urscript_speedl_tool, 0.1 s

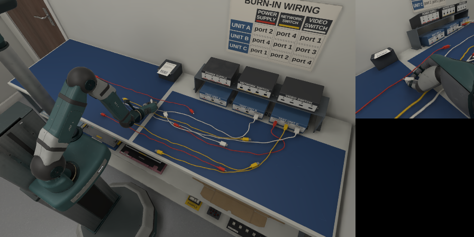R -249 941 869, -9 52 85, 99 0 10, 0, tips 16 38 123, 17 59 125, 7 45 63. Base. Camera 1819, -8 78 62, 100 10 0

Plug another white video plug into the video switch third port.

speedl(in_tool([0.000, -0.013, -0.001, 0.00, 0.00, 0.00]), a=5)
rq_move(247)
set_thumb([-0.001, -0.030, 0.000])
set_index([-0.002, 0.027, 0.001])
set_middle([0.000, 0.000, 0.000])
set_base([0.000, 0.000, 0.00])
